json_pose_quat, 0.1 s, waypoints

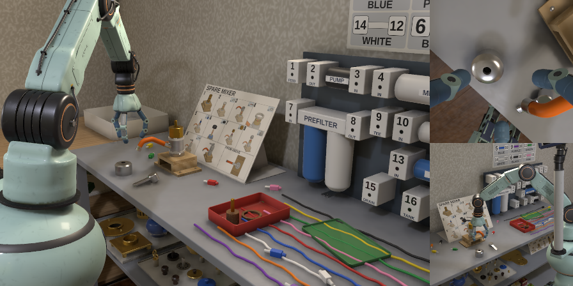R 398 390 136, 0 0 -100, 25 -97 0, 72, tips 0 -44 146, 38 22 146, -38 22 146. Base. Camera -345 -907 547, 63 72 -29, 75 -66 -1
{"arm": {"position": [0.398, 0.390, 0.136], "rotation": [0.000, 0.992, 0.126, 0.000], "gripper": 0.072, "thumb": [0.000, -0.044, 0.146], "index": [0.038, 0.022, 0.146], "middle": [-0.038, 0.022, 0.146]}, "base": [0.000, 0.000, 0.000]}

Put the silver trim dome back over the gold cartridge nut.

{"arm": {"position": [0.374, 0.399, 0.076], "rotation": [-0.003, 0.986, 0.169, 0.000], "gripper": 0.073, "middle": [-0.038, 0.023, 0.146]}}
